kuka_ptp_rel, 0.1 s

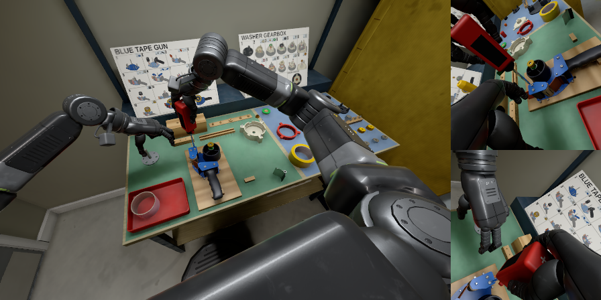R joints 77 32 -59 103 65 -84 30, 498 -69 245, -2 1 -100, 83 55 -1, 35, tips 23 20 124, 24 71 125, 8 68 124, -10 43 56, -22 42 51. L joints 73 34 -68 93 91 -69 -26, 479 59 157, 0 0 -100, -20 98 0, 84, tips 15 3 124, 23 -96 125, 6 -97 125, -10 -40 66, -22 -39 59. Torso joints 352. Base. Head -22 51. Camera 68 -29 578, 58 -24 -78, -38 -93 0

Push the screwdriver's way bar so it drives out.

R: PTP_REL {A1 0.00, A2 0.02, A3 0.00, A4 0.05, A5 0.00, A6 -0.01, A7 0.03}
R: GRIP(19.2)
L: PTP_REL {A1 0.00, A2 0.02, A3 0.00, A4 0.05, A5 -0.01, A6 0.00, A7 0.03}
L: GRIP(84.0)
